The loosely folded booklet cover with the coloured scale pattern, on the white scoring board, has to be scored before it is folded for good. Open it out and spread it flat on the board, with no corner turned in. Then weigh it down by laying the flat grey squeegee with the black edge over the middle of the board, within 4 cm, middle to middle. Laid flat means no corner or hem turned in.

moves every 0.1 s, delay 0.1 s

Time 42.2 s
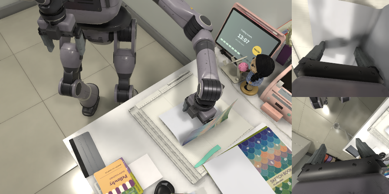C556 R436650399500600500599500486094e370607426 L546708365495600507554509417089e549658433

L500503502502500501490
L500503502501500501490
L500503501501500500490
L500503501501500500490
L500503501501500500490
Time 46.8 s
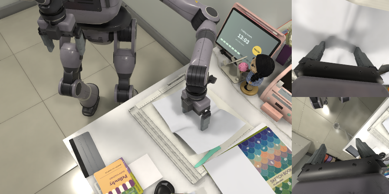C556 R436650399500600500599500486094e370607426 L546707364510598484554481418093e557657444

L501511499511500506500
L501511500511500506500
L501508500506500504500
hold
L501505501500500499500
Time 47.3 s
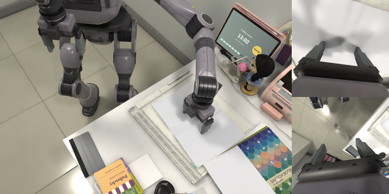C556 R436650399500600500599500486094e370607426 L546709364499600500555500417094e551659436

hold
hold
hold
hold
L499492502
L497479505
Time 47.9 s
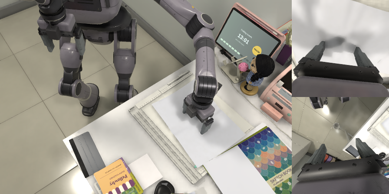C556 R436650399500600500599500486094e370607426 L546709364500600500555500417094e551659436

L493468511
L488465518
L481467522500498500500
L475470523499494501500
L469475518498490501500e507492507
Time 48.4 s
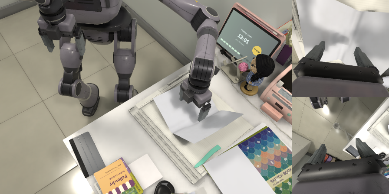C556 R436650399500600500599500486094e370607426 L541694371500600499556499417094e556655441

L466482511497488501500e503492500
L466488500497485502500e496498492
L468491493496483502500e491501486
L468493489496483501500e489501483
L469494487495483501500e488500482
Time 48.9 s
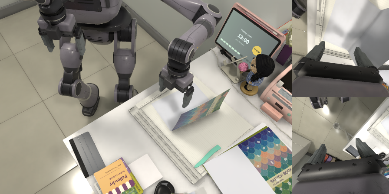C556 R436650399500600500599500486094e370607426 L524685375499600493574496433094e556652439

L469495485495482501500e487498481
L468496484495482502500
L466497482495483502500
L465499480495483501500e477501476
L465501479496483501500e475499476
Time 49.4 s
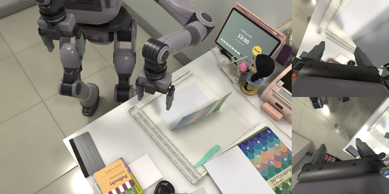C556 R436650399500600500599500486094e370607426 L506682367501599485592493462094e547654428

L465501478495482501500
L464501478495482501500
L464501478495483501500
L465501478495483501500
L465501479495483501500
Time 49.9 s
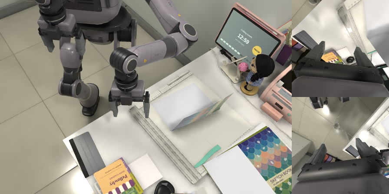C556 R436650399500600500599500486094e370607426 L487683355505597478600493495094e530654416

L465502479494482501500
L466504479494483501500
L466509478495485501500
L466515479496486501500
L467521480496488501500
